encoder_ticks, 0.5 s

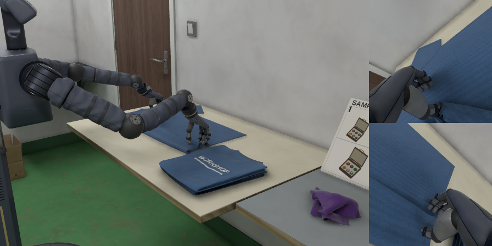R joints 52 28 -40 65 39 -74 19, 675 -268 829, -19 0 -98, 98 0 -19, 38, tips 15 20 124, 21 73 125, 4 73 125, -12 74 121, -28 76 109. L joints 73 20 -85 41 57 -40 35, 782 209 829, 8 0 -100, -100 0 -8, 39, tips 15 -20 124, 21 -74 126, 4 -74 125, -12 -74 121, -28 -75 109. Torso joints 678. Base. Camera -329 -1620 1489, 54 77 -32, 81 -58 -2
2637,2365,1596,2791,2489,1202,2268,38,15,20,124,21,73,125,4,73,125,-12,74,121,-28,76,109,2876,2271,1082,2514,2695,1594,2444,39,15,-20,124,21,-74,126,4,-74,125,-12,-74,121,-28,-75,109,678,0,0,2048

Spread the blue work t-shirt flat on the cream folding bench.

2637,2375,1605,2820,2473,1225,2280,38,15,20,124,21,73,125,4,73,125,-12,73,121,-28,75,109,2888,2196,1114,2357,2740,1653,2335,38,15,-20,124,21,-74,125,4,-74,125,-13,-73,122,-28,-75,109,678,0,0,2048
